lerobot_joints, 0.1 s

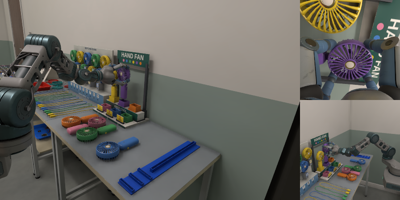R joints 48 -90 45 86 50 -29 68, 790 121 273, 100 0 0, 0 -61 79, 88, tips 0 -53 157, 54 0 157, 0 54 157, -53 0 157. Torso joints 546. Base. Camera 91 -762 464, 70 65 -30, 69 -72 7
{"j1.pos": 47.9, "j2.pos": -89.8, "j3.pos": 45.0, "j4.pos": 86.3, "j5.pos": 50.0, "j6.pos": -29.4, "j7.pos": 68.1, "grip.pos": 55, "thumb_x.pos": 0.0, "thumb_y.pos": -53.2, "thumb_z.pos": 156.6, "index_x.pos": 53.5, "index_y.pos": 0.0, "index_z.pos": 157.0, "middle_x.pos": 0.0, "middle_y.pos": 53.6, "middle_z.pos": 157.3, "ring_x.pos": -53.3, "ring_y.pos": 0.0, "ring_z.pos": 157.2, "t1.pos": 546.4, "forward.pos": 0.0, "left.pos": 0.0, "turn_left.pos": 0.0}

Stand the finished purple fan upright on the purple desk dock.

{"j1.pos": 47.3, "j2.pos": -89.1, "j3.pos": 45.8, "j4.pos": 85.6, "j5.pos": 50.2, "j6.pos": -28.9, "j7.pos": 68.3, "grip.pos": 46, "thumb_x.pos": 0.0, "thumb_y.pos": -20.1, "thumb_z.pos": 146.6, "index_x.pos": 2.8, "index_y.pos": 0.0, "index_z.pos": 136.3, "middle_x.pos": 0.0, "middle_y.pos": 2.7, "middle_z.pos": 136.5, "ring_x.pos": -2.6, "ring_y.pos": 0.0, "ring_z.pos": 136.5, "t1.pos": 546.4, "forward.pos": 0.1, "left.pos": 0.0, "turn_left.pos": 0.0}
